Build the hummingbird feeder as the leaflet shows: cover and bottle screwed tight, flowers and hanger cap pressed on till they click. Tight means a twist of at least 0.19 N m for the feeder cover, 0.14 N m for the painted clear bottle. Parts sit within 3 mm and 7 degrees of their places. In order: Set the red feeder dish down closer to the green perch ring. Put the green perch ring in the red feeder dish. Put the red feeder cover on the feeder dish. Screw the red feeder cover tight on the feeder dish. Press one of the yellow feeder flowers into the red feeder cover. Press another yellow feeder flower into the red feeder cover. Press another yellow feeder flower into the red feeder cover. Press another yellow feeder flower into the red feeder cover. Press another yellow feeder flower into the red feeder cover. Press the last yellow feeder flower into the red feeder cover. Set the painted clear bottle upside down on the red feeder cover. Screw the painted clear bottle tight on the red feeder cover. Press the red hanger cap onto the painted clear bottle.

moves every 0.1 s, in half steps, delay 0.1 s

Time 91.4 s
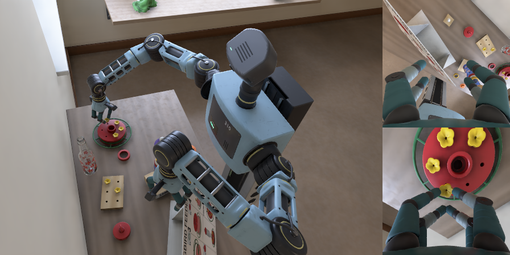C551 R420774482500600500458500409018t519483631i519518631m481505627r481494627e483686511 L503688343500600500419500558072t519544631i519456631m481456631r481544631e562652298

R504518499i499477490
R502510498i499477490e494500492
Ri499477490e492498492
Ri499477490
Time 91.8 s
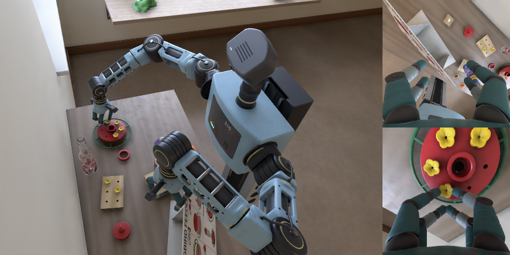C551 R420777482500600500458500409018t518483631i519518631m481505627r481494627e482687511 L503688343500600500419500558072t519544631i519456631m481456631r481544631e562652298

Ri499477490
Ri499477490
Ri498477490r500510495
R502506500i498477490
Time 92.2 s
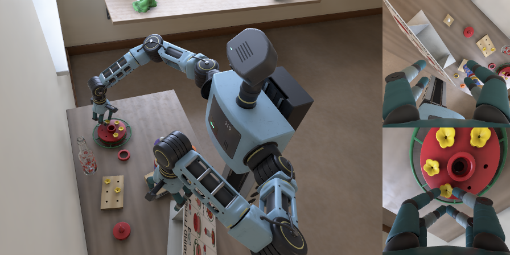C551 R420777482500600500458500409018t518483631i519518631m481505627r481494627e482686510 L503688343500600500419500558072t519544631i519456631m481456631r481544631e562652298

R502514500i498477490m500490495
R502518498i498477490
R502522498i498477490
Ri498477490
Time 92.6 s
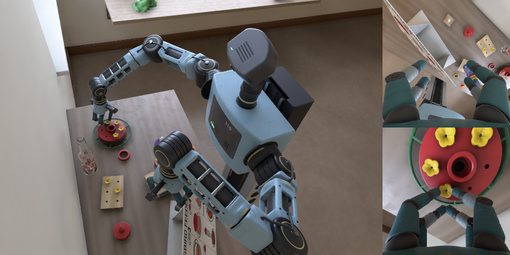C551 R420779482500600500458500409018t518483631i519518631m481505627r481494627e482687510 L503688343500600500419500558072t519544631i519456631m481456631r481544631e562652298

R502512500500500500500i498477490
Ri498476490r500511495
Ri498476489m500489494
Ri498476489
Rt500511496i499482493m500492496r500508496
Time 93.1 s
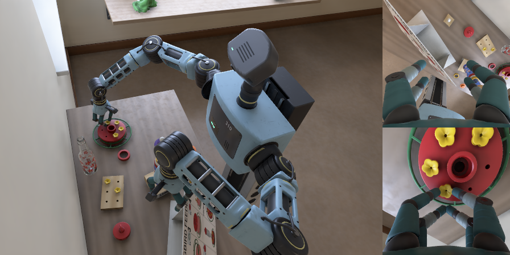C551 R420779482500600500458500409018t518483630i519517631m481506627r481494628e481687509 L503688342500600500419500558072t519544631i519456631m481456631r481544631e562652298

R502510500t500504499i499494498m500497499r500503499
R502508500t500499500i500501500m500501500r500499500
R502504500t500497500i500504500m500503500r500497500
R502500500t500495500i500505500m500505500r500495500
R504494501t500490501i500510501m500514502r500486502
R504486501t500490501i500511501m500515503r500486503
R507466495500498500500t500491501m500513503r500488503
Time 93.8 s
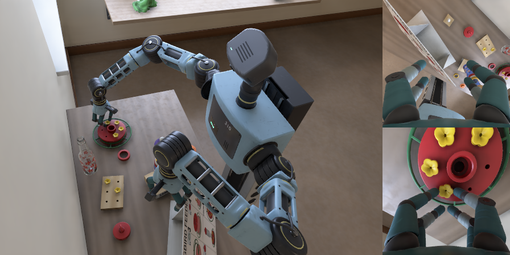C551 R420779482500600500458500409028t518478630i519522630m481512628r481488628e481687510 L503688343500600500419500558072t519544631i519456631m481456631r481544631e562652298

R517450481500492500500t500499500i500501500r500493501
R543456448500472500500t500503500i500497500m500504501r500496501
R569474413500454500500r500497500
R586490382500438500500
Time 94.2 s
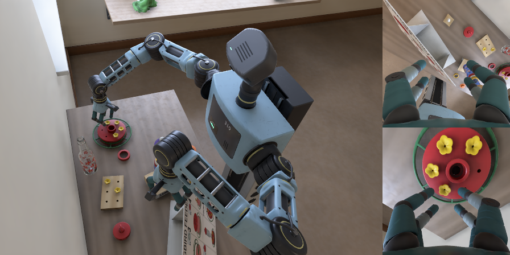C551 R422773479500600500463500407040t518472631i519528631m481524631r481476631e484685512 L503688343500600500419500558072t519544631i519456631m481456631r481544631e562652298

R587496368500434500500m500501500
R579498358500432500500e466500460
R569498351500432498500e453502438
R557498347498430498500e443502417
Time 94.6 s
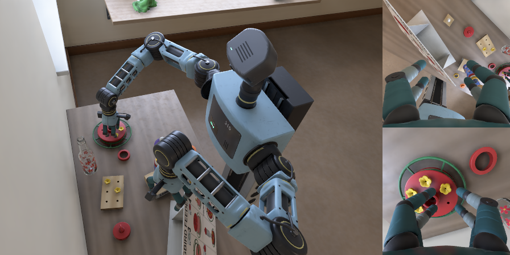C551 R436771458499600500499500400035t518474631i519526631m481525631r481475631e482685511 L503688343500600500419500558072t519544631i519456631m481456631r481544631e562652298

R552498344498430498500e442506403
R546498344498432500500e446508393
R540498343498432500500e453512383
R529498343498432500500e460512370
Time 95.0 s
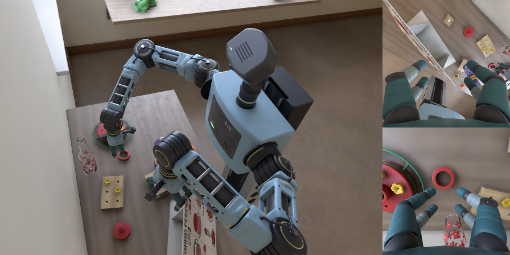C551 R445771431500600501540500408035t518474631i519526631m481525631r481474631e472685495 L503688343500600500419500558072t519544631i519456631m481456631r481544631e562652298

R521498343498432500500
R512498347498436502500
R505498360498440502500
R499498387498452502500
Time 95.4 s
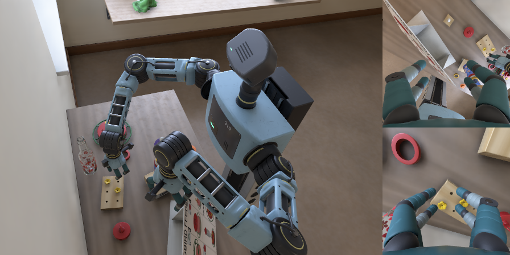C551 R448771404501600501573500432035t518474631i519526631m481525631r481474631e466687472 L503688342500600500419500558072t519544631i519456631m481456631r481544631e562652298

R496496419498464502500
R498498456
hold
R500500498
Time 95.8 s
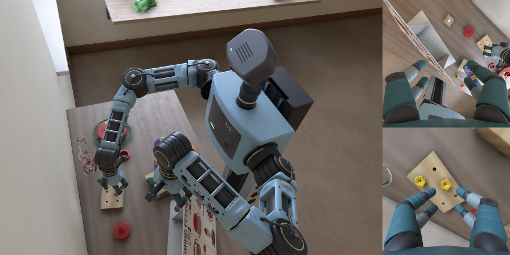C551 R448771387501600500587500451035t518474631i519526631m481525631r481474631e467690457 L503688342500600500419500558072t519544631i519456631m481456631r481544631e562652298

hold
R500498502500500500500
hold
hold
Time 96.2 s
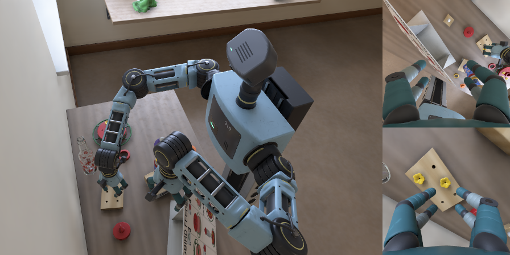C551 R448771387500600500588500452035t518474631i519526631m481525631r481474631e467690457 L503688342500600500419500558072t519544631i519456631m481456631r481544631e562652298

R500518502
R500538502
R499548504
R502546502
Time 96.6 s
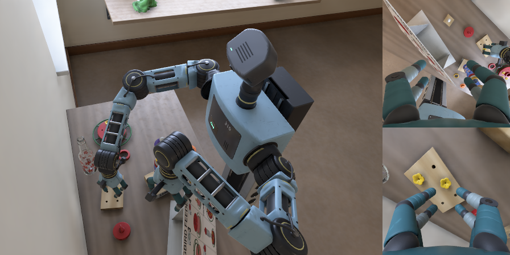C551 R448774387500600500588500452035t518474631i519526631m481525631r481474631e467691456 L503688342500600500419500558072t519544631i519456631m481456631r481544631e562652298

R502538502
R502532502500502502500
R502520502
hold
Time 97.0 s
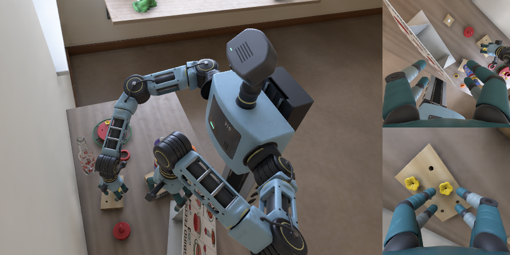C551 R448781387500600500588500452035t518474631i519526631m481525631r481474631e469695454 L503688342500600500419500558072t519544631i519456631m481456631r481544631e562652298

hold
hold
Rt500506500i500494500m500494500r500506500
Rt500503500i500498500m500497500r500502500
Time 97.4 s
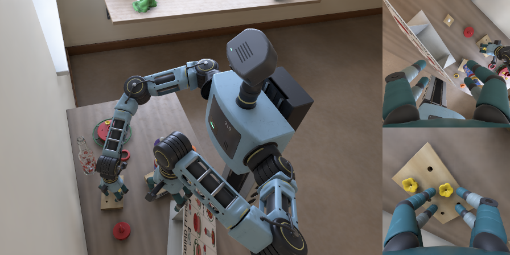C551 R448782387500600500587500451035t518474631i519525631m481525631r481475631e469696454 L503688342500600500419500558072t519544631i519456631m481456631r481544631e562652298

Rt500506498i500490497m500490497r500510497
Rt500505500i500495500m500495500r500505500
Rm500496500
Rt500498501i500503501m500498501r500502501
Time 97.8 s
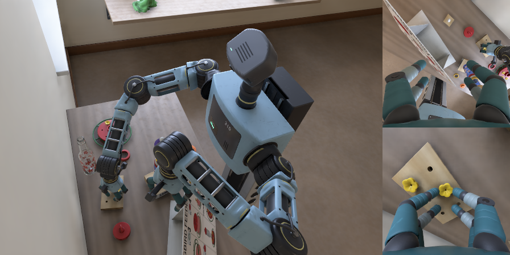C551 R448782387500600500587500451022t518481631i519519630m481517630r481482630e469696454 L503688342500600500419500558072t519544631i519456631m481456631r481544631e562652298

Rm500497501r500503501
Rt500504499i500495499m500497499r500503499
Rt500511497i500485496m500489496r500511496
Rt500516494i500478491m500482491r500518491
Rt500515494i500477490m500482491r500518491
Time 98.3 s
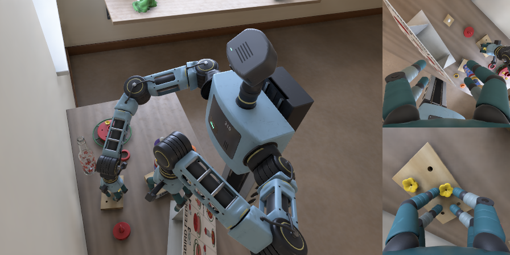C551 R448782387500600500587500451020t518482631i519518631m481513630r481486630e469696454 L503688342500600500419500558072t519544631i519456631m481456631r481544631e562652298

Rt500515494i500477490r500512494
Rm500489495
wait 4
R501500504
hold
hold
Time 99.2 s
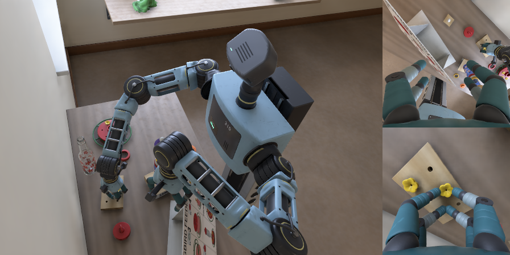C551 R448782387500600500587500451018t518483630i519518631m481505627r481494627e469696454 L503688342500600500419500558072t519544631i519456631m481456631r481544631e562652298

hold
R502482502
R502464502
R501438504
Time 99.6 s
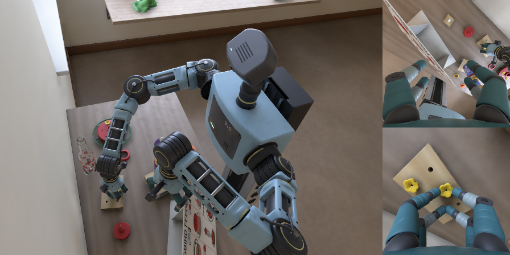C551 R448781387500600500587500451018t518483630i519518631m481505627r481494627e469696454 L503688342500600500419500558072t519544631i519456631m481456631r481544631e562652298

R503424513
R507432549500498500500
R514450591
R518472629500496498500
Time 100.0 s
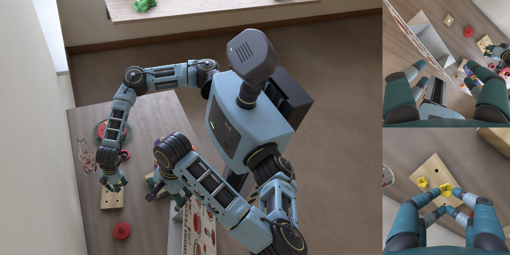C551 R448769394499600500588501452018t518483630i519518631m481505627r481494627e466688464 L503688342500600501419500558072t519544631i519456631m481456631r481544631e562652298

R517488650500496498500e510476636
R508498656e523482634
R490500652502496498500e533482626
R468500640502496498500e536490604
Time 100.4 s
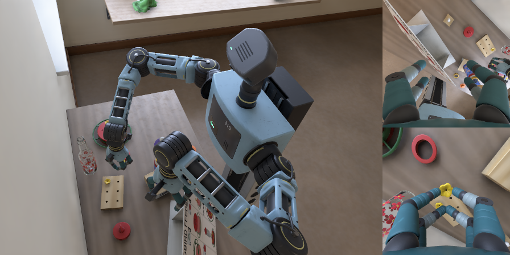C551 R450767416499600499588500453018t518483630i519518631m481505627r481494627e468685483 L503688343500600500419500558072t519544631i519456631m481456631r481544631e562652298

R444500631502494498500e536490586
R417500623
R398500614500496498500
R391500602502496498500
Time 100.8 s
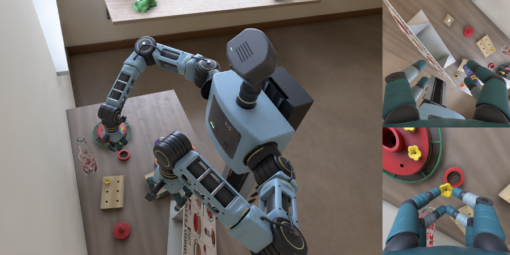C551 R440767438500600499590500456018t518483630i519518631m481505627r481494627e474683499 L503688343500600500419500558072t519544631i519456631m481456631r481544631e562652298

R398504590502496500500
R427516561
R459526536502498502500t500514495i500476489
R485522513
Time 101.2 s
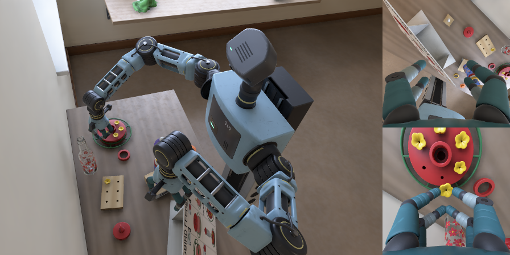C551 R423770453501600500591499458018t518483630i519518631m481505627r481494627e475685501 L503688343500600500419500558072t519544631i519456631m481456631r481544631e562652298

R497512503
hold
hold
hold
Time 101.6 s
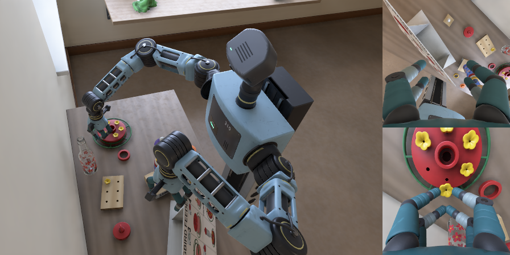C551 R422771453500600500591500458018t518483630i519518631m481505627r481494627e475685500 L503688343500600500419500558072t519544631i519456631m481456631r481544631e562652298

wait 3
R502498498
hold
hold
R506506508
R511514515
R513522515
R510524510
